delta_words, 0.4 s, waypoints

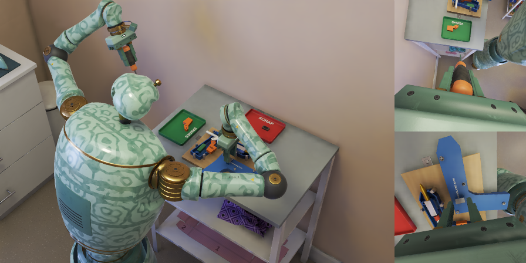R 116 1443 1336, 0 100 0, -60 0 -80, 31. L -267 1258 1673, 32 90 -29, -67 0 -74, 31. Base. Camera 1514, 0 70 71, 100 0 0

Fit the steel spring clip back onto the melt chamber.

R right 1 down 21 L right 0 close 31 B500500500
